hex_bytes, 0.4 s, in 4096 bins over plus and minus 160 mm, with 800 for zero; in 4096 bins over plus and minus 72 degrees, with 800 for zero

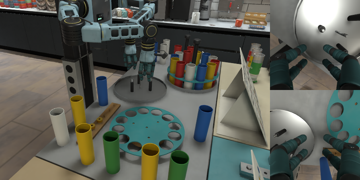R 59 420 871, 0 100 1, -31 0 -95, 34, tips 19 -25 131, 19 25 131, -19 25 131, -19 -25 131. L -27 469 1110, 0 100 0, 33 0 -94, 34, tips 19 25 131, 19 -25 131, -19 -25 131, -19 25 131. Base. Camera 593, 0 50 87, 100 0 0

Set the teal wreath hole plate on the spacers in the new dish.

8BB93585580C7F7549B10800800800800800800800800800800800800800800800800800800B1B800800800800800800800800800800800800800800800
